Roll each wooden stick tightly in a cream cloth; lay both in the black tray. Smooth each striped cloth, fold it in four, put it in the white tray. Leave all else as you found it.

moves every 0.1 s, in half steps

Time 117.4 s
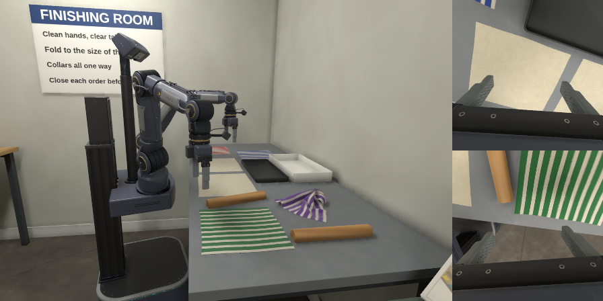C513 R480569439500600500536500407110e425488490 L508562592500600500536500407110e432501614

R498498501 L498498501
R504498511 L496500501
R515498525500500500496 L492502501500498500496
R525500536 L489502499
R532500544500500500496 L489502498500498500497
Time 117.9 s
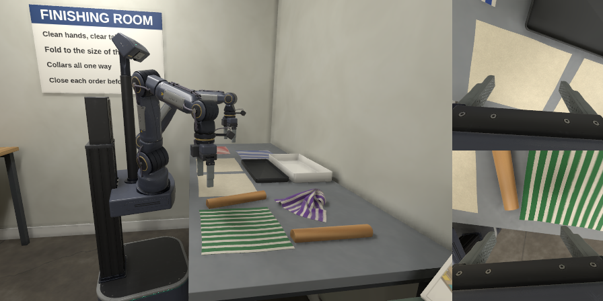C513 R484570445500600500536500407103e424488490 L507562591500600500537500407103e432500614

R537500553 L487504498500496500500
R541500558500500500497 L485504499499496498497
R545500563 L485504499499496498500
R548500566499500498496 L485504499500496500496
R552500573 L484506497500494500500
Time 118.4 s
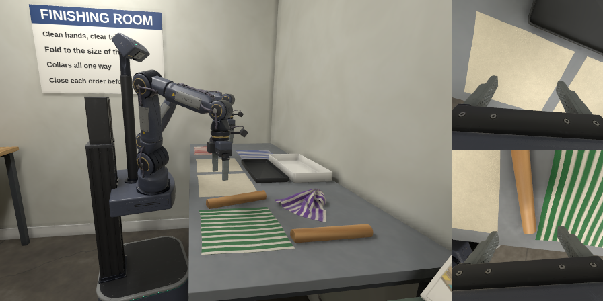C513 R497570462500600500535500407096e426489488 L503564591500600500540500409096e429498615

R556500578502500499496 L482506498500494500497
R558500577 L480506498500496500500
R559502581500498500496 L480508498500494500495
R563500584 L480508498500494500500
R564500588499500498496 L480506496500494500496
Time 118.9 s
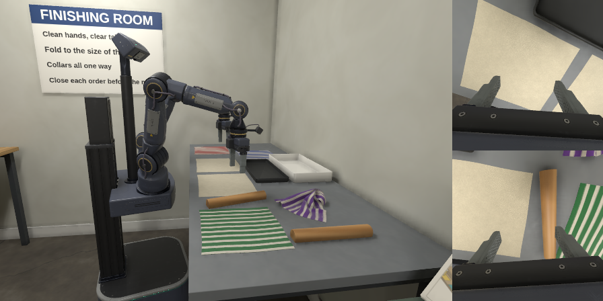C513 R512571481499600500536500407088e437492485 L499566590500600500545500411088e425496615

R564500588 L480506496500494500500
R563502584502500499496 L480508498500494500496
R563502586 L480508498500494500500
R563502586499498498496 L480506496500494500497
R563500586499498498500 L480506496500496500500
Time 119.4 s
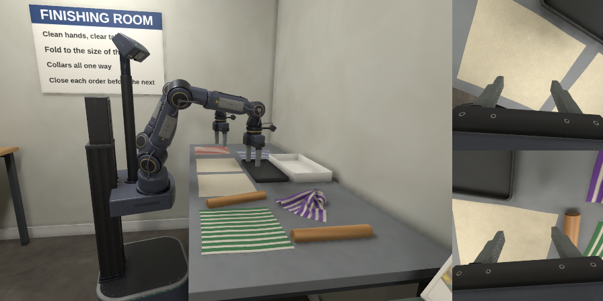C513 R533572507500600500537500407076e456498487 L494569589500600500550500414077e422494616

R560500583502500499497 L480508496500496500496
R558500577e572538531 L482508498500494500500
R558500577499500498497 L482506498498494501497
R554502572 L482506498498496501500
R549500570499500498497 L482506498500496500497
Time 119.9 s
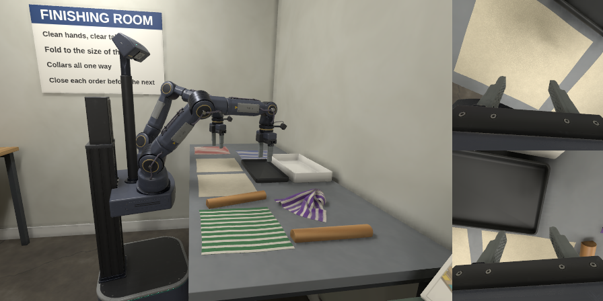C513 R549572528500600500536500407067e475508497 L489571588500600500554500416067e419493616

R546500567 L484504497500496500500
R542500560 L485504499500496500500
R539500552 L487504498500496500500
R534500545500498500497 L489504498500496500497
R529500541 L489502499
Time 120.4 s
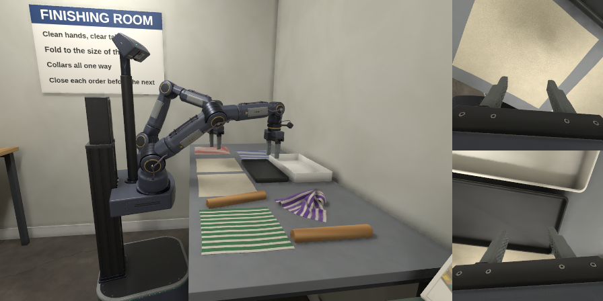C513 R560573543499600500537500407064e487520512 L486573587500600500557500418064e417492616

R522500535 L492502501500498500500
R512500521 L494500500
R503500509
hold
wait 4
R496496499 L496498501
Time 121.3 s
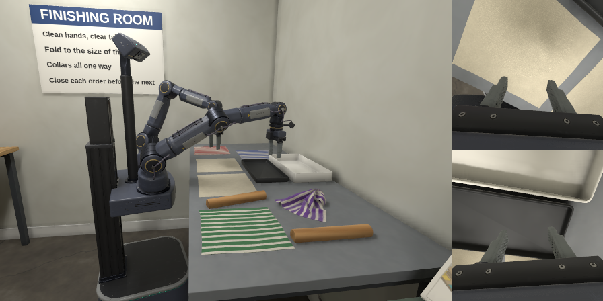C513 R563573547500600500537500407064e491525519 L486573587500600500558500418064e416492616

hold
L496498499
hold
hold
B500499500
B500494498
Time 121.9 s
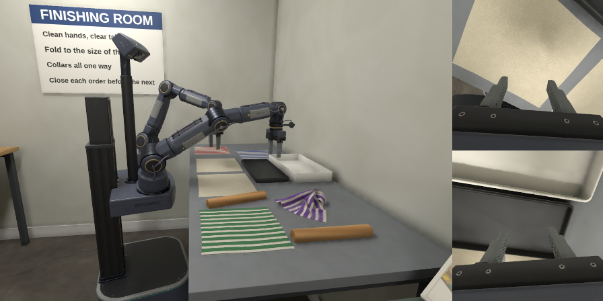C513 R563572547500600500537500407064e491525518 L485573587500600500558500418064e416492616

B500486495
B499475492
B499466489
B498457486
B498451483
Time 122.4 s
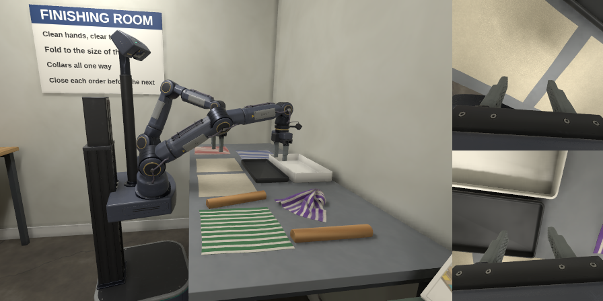C513 R567572527500600499534500406064e494525501 L491573569500600500555500416064e423492601

B498444481
B498438479
B497435479
B497432478
B497433477
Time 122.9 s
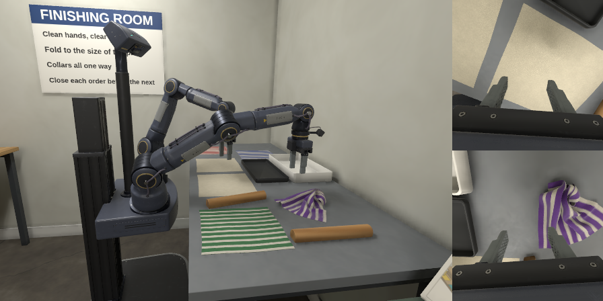C513 R574573480500600500526500404064e499525461 L502573529500600500548500412064e436492566

B497432477
B497435478
B498439480
B498445482
B498450483
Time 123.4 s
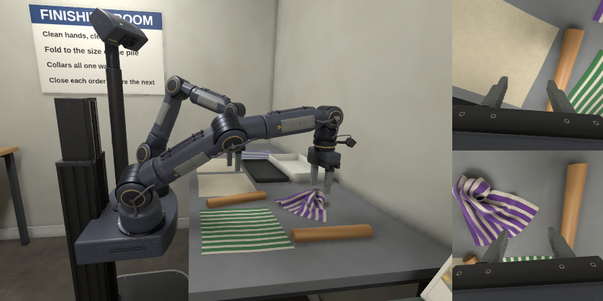C513 R578573433500600500518500402064e502525419 L510573487500600500541501409064e447492529

B498457485
B499466489
B500476492
B500485495
B500494498
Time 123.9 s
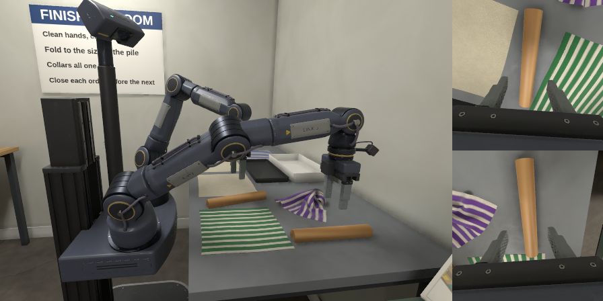C513 R578573409500600500515500401064e502525399 L512573466500600500538500407064e451492511

hold
hold
hold
R497502499 L498502501
R498516501 L498516501
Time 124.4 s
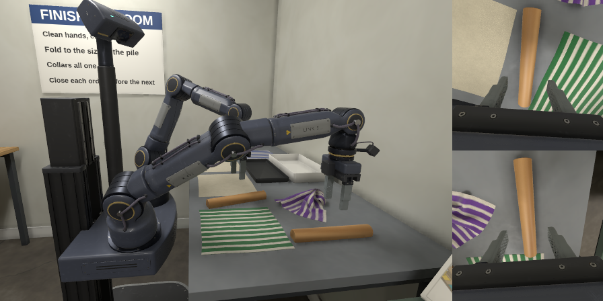C513 R578573409500600500515500401064e502525398 L512573466500600500537500407064e452492511

R499534503500500500497 L498534501
R500550500 L498550501
R501558497499502498500 L498558501
R500556500 L498556501
R500548500 L498550501
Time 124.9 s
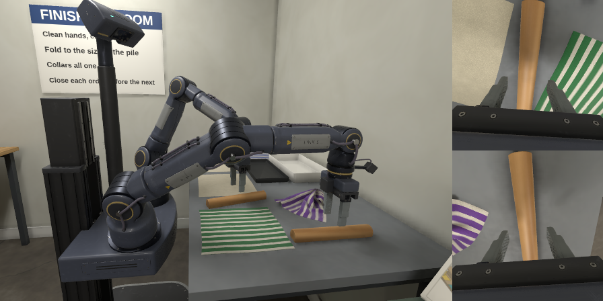C513 R579586409500600499514499401061e502526395 L512586466499600500538500407064e456494509

R498538501502500499500 L498540501
R498536501 L498536501
R499530503 L498530501
R498526501 L499526503
R498520501 L498520501
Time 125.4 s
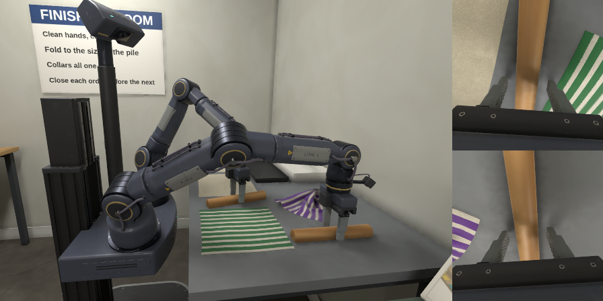C513 R579596409500600500514500401061e503528393 L512596466500600500538500407064e459496507

R498516501 L496518501
hold
R496500501
hold
hold
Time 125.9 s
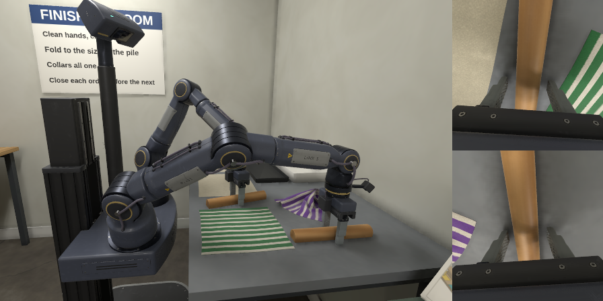C513 R579599409500600500514500401061e503528393 L512598466500600500538500407064e460496506

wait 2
R499498503500500500460 L498500501500498500460
R499498503500500500460 L498500501500498500460
R498498501500500500460 L498498501499500498460
hold
R498496501500500500460 L498498501500500500460
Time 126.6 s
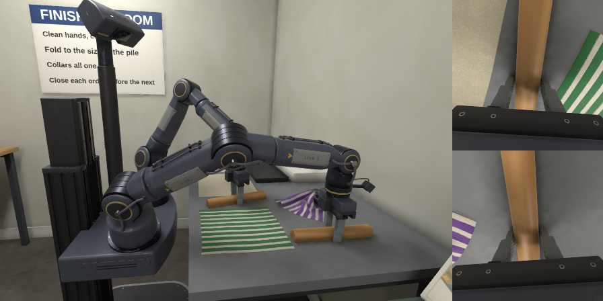C513 R579598409500600500514500401040e503529393 L512598466500600500538500407044e460496506

R498498501500500500460 L498500501500500500460
L498500501500500500490
L498500501500500500490
L499500503500500500490
hold
hold
L498500501
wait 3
R496478501 L499480503
R496458501499498498500 L497460503500502500500
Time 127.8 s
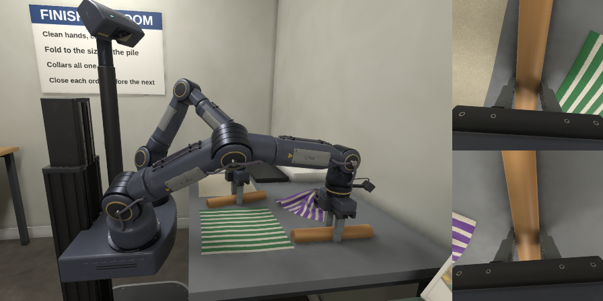C513 R579597409500600500514500401037e503528393 L512597466500600500538500408037e459496506

R494444502 L497448503
R492444501498496501500 L498446505500504500500
R492456501498494501500 L498456507501506502500
R488468502500492500500 L499468509500508500500
R482474504500490500500 L498476511500514500500
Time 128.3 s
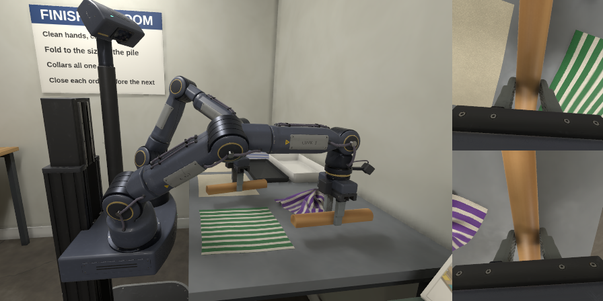C513 R577585409500600500518500402037e500524394 L512585467500600500534500406037e455493510

R477474506500486500500 L495476516500518500500
R473476507500480500500 L496476520500522500500
R467478509500478500500 L495478523500528500500
R463480510500476500500 L496480527500530500500
R461480511500474500500 L495484529500532500500
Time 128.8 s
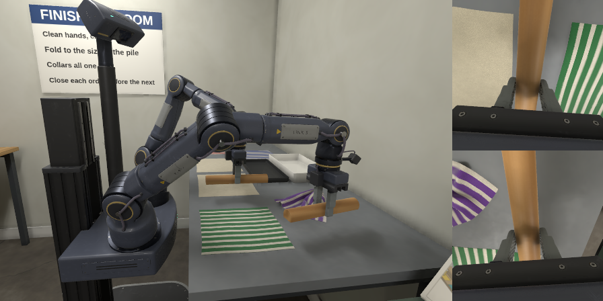C513 R570580411501600500536500407037e494516391 L511580473500600500511500401037e452492515

R460482512501470502500 L493484530500534500500
R458484512501470502500e475480481 L493484530500536500500
R456486513500470500500e473480482 L494486532500538500500
R456488513500470500500e472480486 L494488532500536500500
R456488515500470500500e475480488 L496492531500534500500
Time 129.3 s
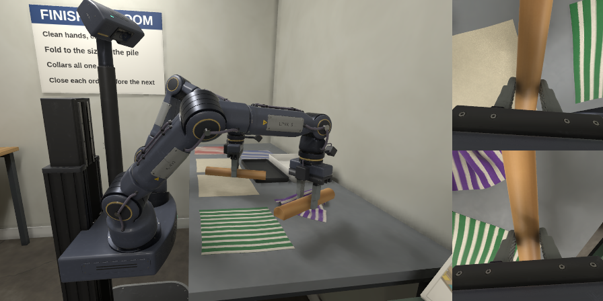C513 R559576414500600500561500421037e486510386 L510576481499600500477500403037e449492522

R458490514500470500500 L495492529500534500500
R460494514500472500500 L495494529500534500500
R460496514500474500500 L495496529500532500500
R460496514498474501500 L494498527500532500500
R459496516500472500500 L495498529500534500500
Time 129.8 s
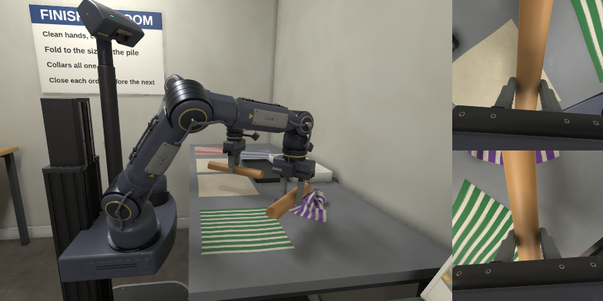C513 R548575418500600499580499440037e479505384 L509575489499600500447500415037e446491527

R458498519500470500500 L496498531500534500500
R456498519501470502500 L494498532500534500500
R454498520501468502500 L495498534500536500500
R452498521500468500500 L495498534500536500500
R452498521500468500500 L494498532500536500500
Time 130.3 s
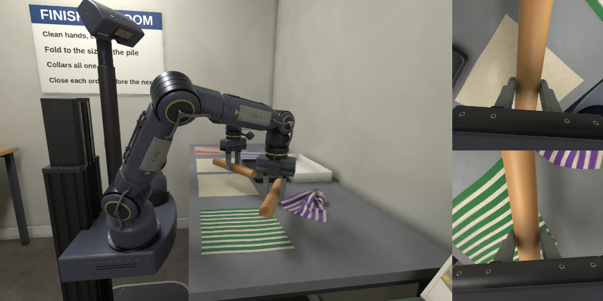C513 R536576423500600500594500466037e471501382 L509575498499600500422499438037e443491532

R454496520500468500500 L494498532499536498500
R456496521500470500500 L494498532499534498500
R456498521500472500500 L496498531500532500500
R458498521500472500500 L497498528500532500500
R462498519500474500500 L496496527500528500500
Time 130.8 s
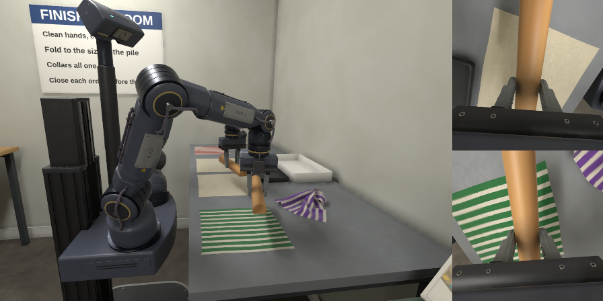C513 R525575429501600500600499495037e465497381 L508576506500600500406500467037e440491535

R465498516500478500500 L495496523500526500500
R469498515501480502500 L496498520500522500500
R474498511501484502500 L496500518502518499500
R482496508500488500500 L496498514502514499500
R489496504 L498496507500508500500
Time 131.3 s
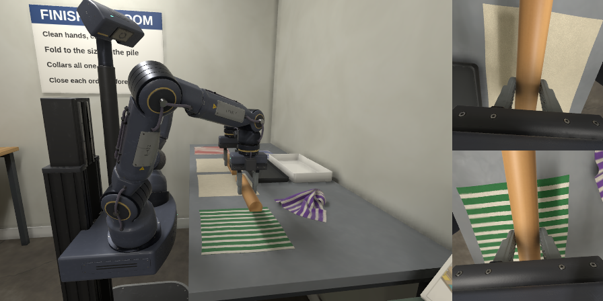C513 R518575432500600500599500512037e462496381 L507575511500600500401500486037e438491537

R494498502500498500500
hold
L497498499
hold
hold
L497498499
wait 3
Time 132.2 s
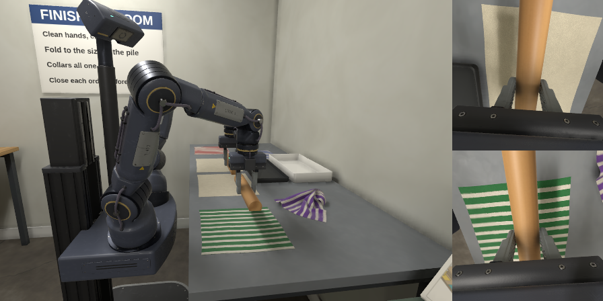C513 R517575433500600500599500513037e462496381 L507575511499600500401499487037e438491537

B500506500
B500516500
B499527500
B499537501
B499546501
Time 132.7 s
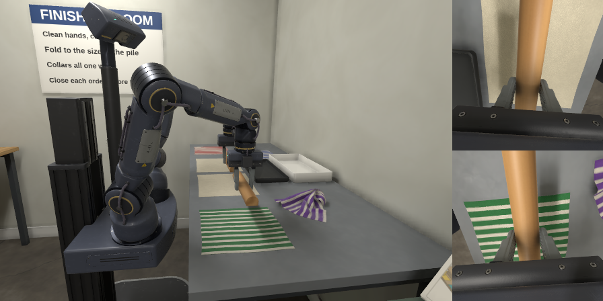C513 R516575441500600500599500513037e460496392 L506575519499600500401499486037e436491548

B499553501
B499559500
B499562501
B499566501
B499566501
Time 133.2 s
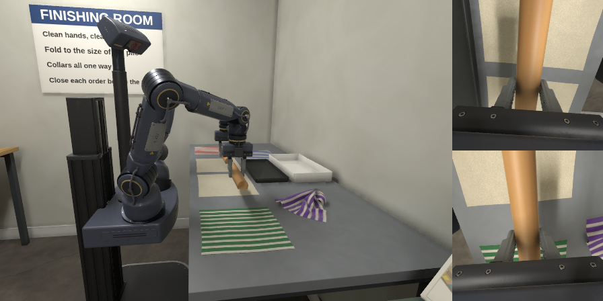C513 R511575476500600500599500513037e456496424 L500575555499600500401499486037e431491580

B499566501
L498498501 B499560501
L499496496500502500500 B499556501
B499548501
B499539500
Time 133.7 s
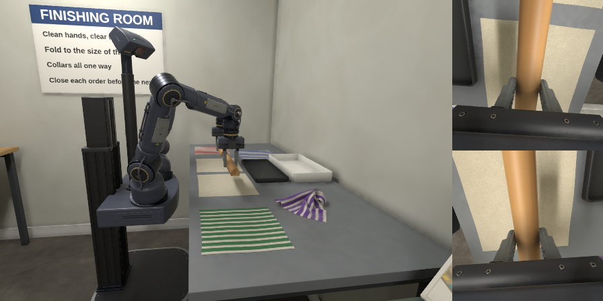C513 R506575508500600500599500514037e451496456 L495575587499600500401499487037e426491612

B499530500
L499498496 B500520500
L499498496 B500509500
hold
hold
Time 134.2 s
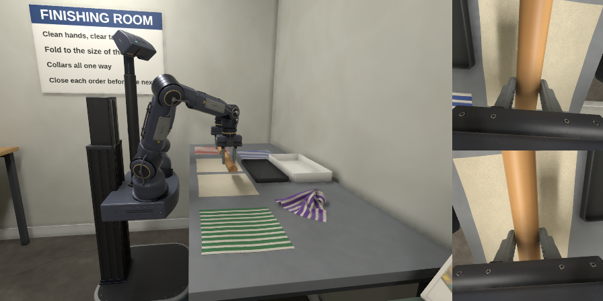C513 R505575517500600500599500513037e449496465 L494575595499600500401499487037e424492621

hold
hold
hold
hold
R498514501 L498514501
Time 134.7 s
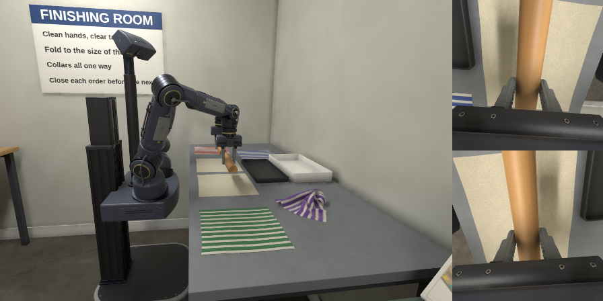C513 R505575517500600500599500513037e449496465 L494575595499600500401499487037e424491621

R500534500 L498532501
R500548500 L498548501
R500554500 L497556499
R500556500 L496556499499498498500
R500550500500498500500 L496548501
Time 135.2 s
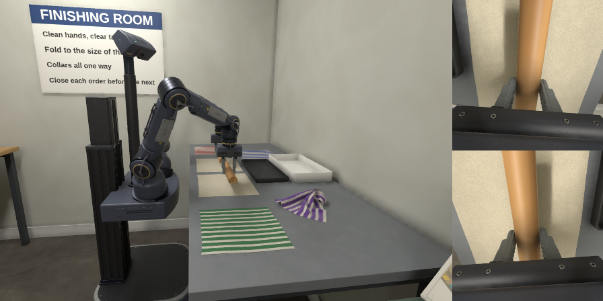C513 R505589517500600500599500513037e455499465 L494589595500600500401500486037e429493621

R498538501 L498538501
R498528501 L498528501
R497520499 L498520501
R497514499 L497514499
R498510501 L497510499
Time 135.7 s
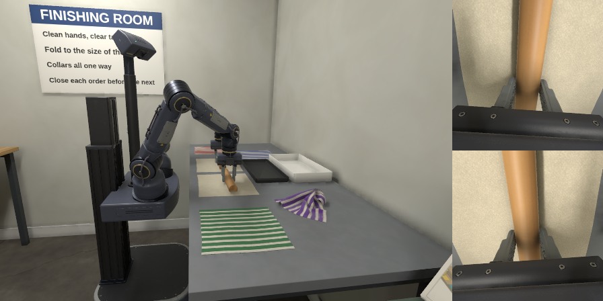C513 R505597517500600500599500514037e459501465 L494597595500600500401500486037e433494621

R498506501 L498506501
hold
hold
hold
R500498500
hold
